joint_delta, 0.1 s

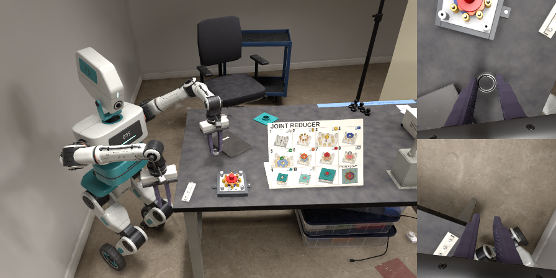R joints 127 21 -122 60 128 -94 74, 555 -195 121, 0 0 -100, -69 -73 0, 25. L joints 121 29 -107 71 116 -98 5, 534 205 109, 0 0 -100, -56 -83 0, 35. Torso joints 210. Base. Camera 1200 -741 990, -49 66 -57, 82 56 -6

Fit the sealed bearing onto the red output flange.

R498499500496500500498500 L498498500496500500498490 B502500498
